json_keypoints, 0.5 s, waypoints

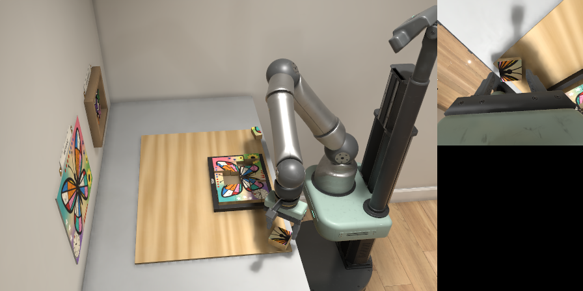R 321 330 60, 0 0 -100, 81 -58 0, 68. Base. Camera 597 1153 1066, -8 -77 -63, -100 10 1
{"arm": {"points": [321.2, 329.8, 179.9, 285.3, 355.3, 59.8, 357.0, 304.0, 59.9]}, "base": [0.0, 0.0, 0.000]}

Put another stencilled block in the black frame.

{"arm": {"points": [321.3, 329.9, 163.2, 285.3, 355.0, 43.1, 357.4, 304.5, 43.2]}, "base": [0.0, 0.1, 0.000]}
